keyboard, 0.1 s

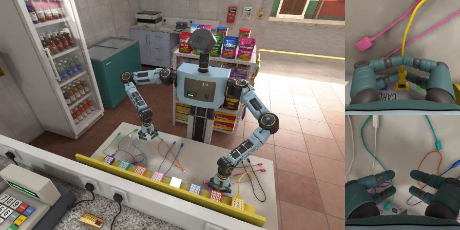R -167 918 929, 0 100 -1, 96 0 27, 25, tips 19 -21 109, 19 21 109, -19 21 109, -19 -21 110. L 272 995 588, -1 100 -2, 94 0 -34, 0, tips 19 4 106, 19 -5 106, -19 -13 106, -19 13 106. Base. Camera 1013, 0 61 80, 100 0 0

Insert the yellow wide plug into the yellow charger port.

L> a1 s2
